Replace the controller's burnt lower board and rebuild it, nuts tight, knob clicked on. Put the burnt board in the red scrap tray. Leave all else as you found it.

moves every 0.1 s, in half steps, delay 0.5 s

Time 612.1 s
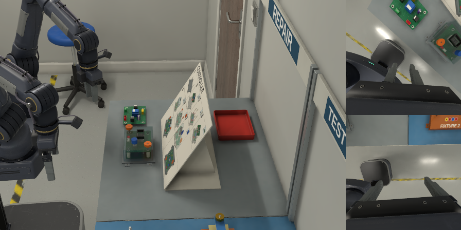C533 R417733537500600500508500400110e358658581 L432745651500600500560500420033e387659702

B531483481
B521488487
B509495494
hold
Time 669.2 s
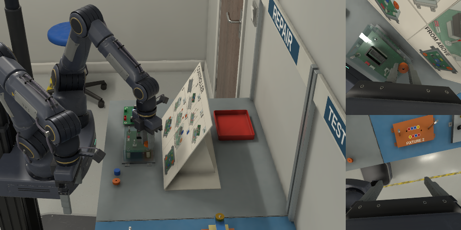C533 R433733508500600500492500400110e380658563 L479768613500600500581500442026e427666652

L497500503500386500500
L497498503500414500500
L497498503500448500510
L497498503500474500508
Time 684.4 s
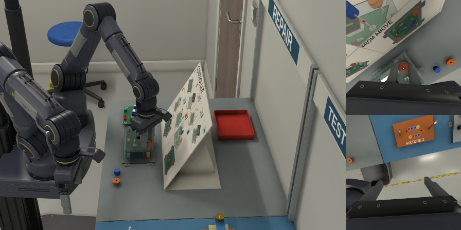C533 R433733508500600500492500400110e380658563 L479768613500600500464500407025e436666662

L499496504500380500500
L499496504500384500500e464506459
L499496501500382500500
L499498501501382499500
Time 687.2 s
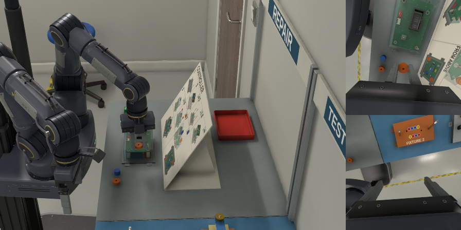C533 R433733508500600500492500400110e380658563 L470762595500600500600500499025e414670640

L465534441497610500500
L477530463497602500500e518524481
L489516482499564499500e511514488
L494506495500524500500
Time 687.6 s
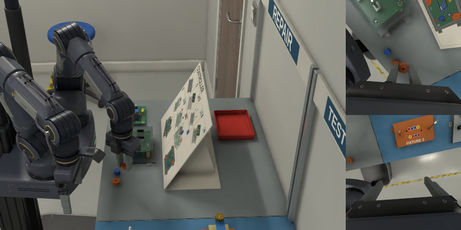C533 R433733508500600500492500400110e380658563 L459768576500600500568500426025e418675633

hold
hold
L500516503
L500534503
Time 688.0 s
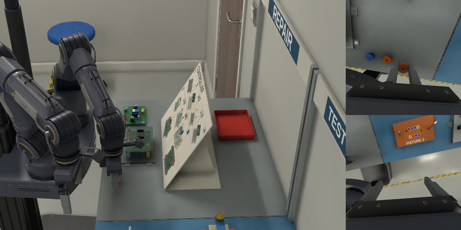C533 R433733508500600500492500400110e380658563 L454775566500600500505500400025e421681629

L500536503
L500528503
L499518501
L497512503
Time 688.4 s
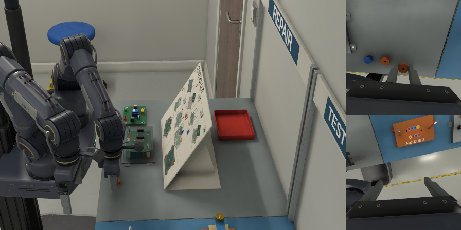C533 R433733508500600500492500400110e380658563 L454776566500600500504500400025e422681628

hold
L499500501500500500512
hold
hold
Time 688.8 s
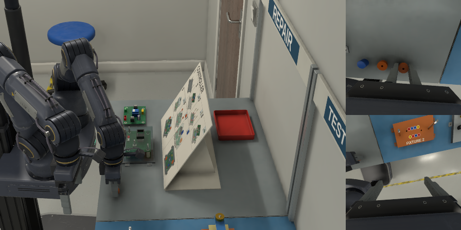C533 R433733508500600500492500400110e380658563 L454783566500600500504500400025e423684626

hold
hold
hold
L499476501
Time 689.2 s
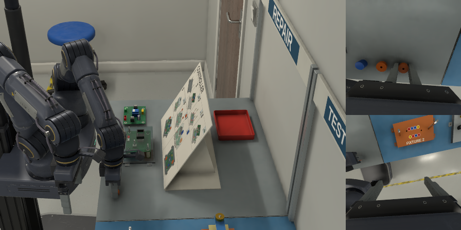C533 R433733508500600500492500400110e380658563 L454783566500600500504500400028e423684626

L500454506499500499520
L504446525
L509448549
L517450573
L522450591
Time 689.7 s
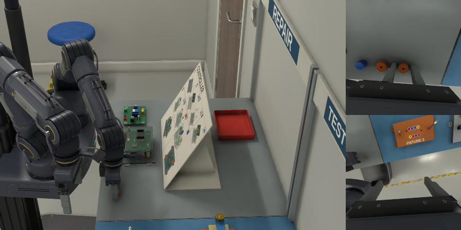C533 R433733508500600500492500400110e380658563 L454782566500600500504500400037e423684627

L524454598
L525456602
L527462601
L525468602
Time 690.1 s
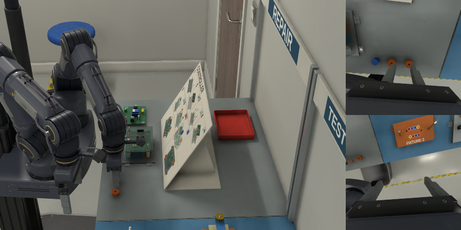C533 R433733508500600500492500400110e380658563 L456771575500600499504499400049e422674636

L525482602
L526494605
L525502602
L525506597
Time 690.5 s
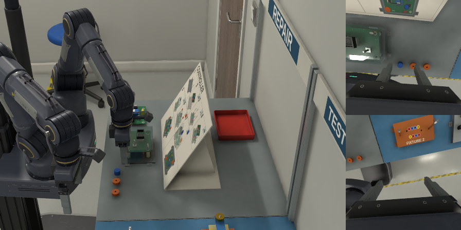C533 R433733508500600500492500400110e380658563 L462762597500600499504499400057e423664653

L519514577
L512524555
L504530528
L502532510
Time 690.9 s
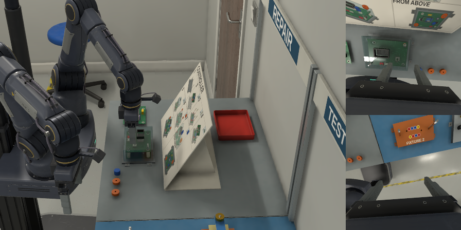C533 R433733508500600500492500400110e380658563 L468760618500600499504499400057e423660668

L499526501
L499518501
L499508501
hold
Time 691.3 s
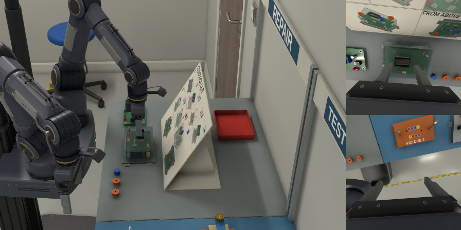C533 R433733508500600500492500400110e380658563 L471765631500600499504499400057e425659674

hold
L496500502500500500477
hold
L499498501
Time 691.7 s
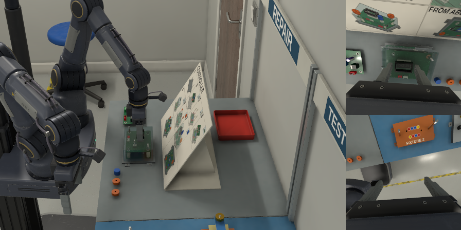C533 R433733508500600500492500400110e380658563 L472769631500600499504499400057e427660671

hold
hold
hold
hold
hold
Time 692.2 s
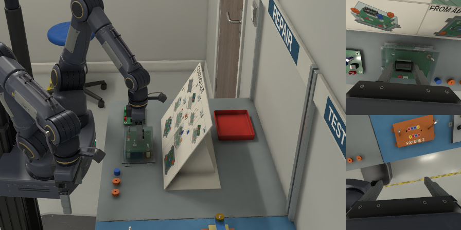C533 R433733508500600500492500400110e380658563 L471769630500600500504500400045e427660671

L499480501
L499460501
L497440503
L497424503e468488525
L497420503
L499424499
L502446480
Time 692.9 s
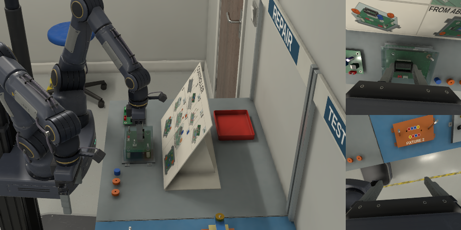C533 R433733508500600500492500400110e380658563 L471766630500600500504500400045e425659673

L504466457
L507484428
L509494405
L510500398
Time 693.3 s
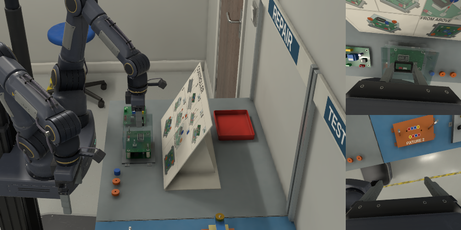C533 R433733508500600500492500400110e380658563 L471751631500600499504499400045e419657679

L510504398
L509510399
L507520406
L507544428
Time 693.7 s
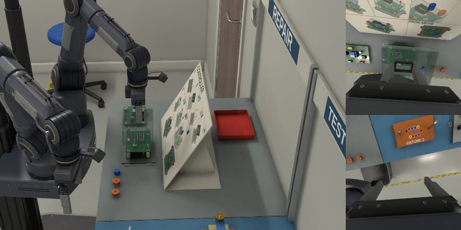C533 R433733508500600500492500400110e380658563 L473745616500600500504500400045e422659669

L504566449
L503564467
L502550480
L500526492
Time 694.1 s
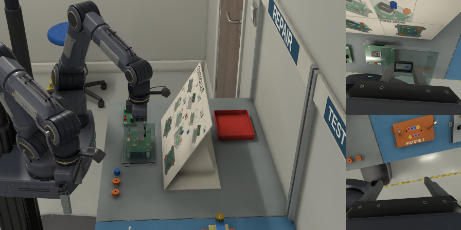C533 R433733508500600500492500400110e380658563 L475748593500600500504500400045e428667652

L499508499
hold
hold
L497516503
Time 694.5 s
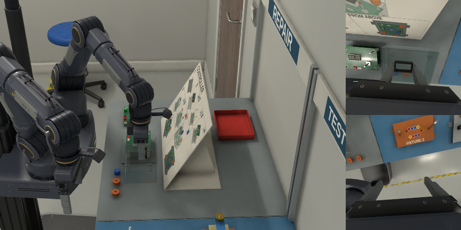C533 R433733508500600500492500400110e380658563 L476759585500600500504500400045e431674643

L497534503
L499536501
L499528501
L497516503
